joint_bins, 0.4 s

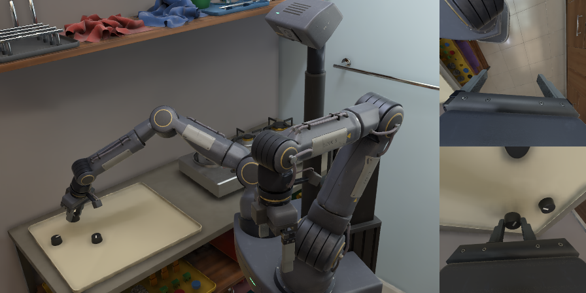R joints 31 56 24 61 -69 51 62, 654 -472 866, 30 -33 -90, 74 67 1, 34. L joints 38 -31 21 108 -8 94 -20, 218 306 1168, 0 0 -100, 0 100 0, 110. Torso joints 510. Base. Camera 531 1015 1781, -25 -86 -44, -95 30 -5

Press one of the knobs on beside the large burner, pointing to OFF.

131 73 104 214 125 122 216 57 128 128 128 128 128 128 128 255 128 128 128 128
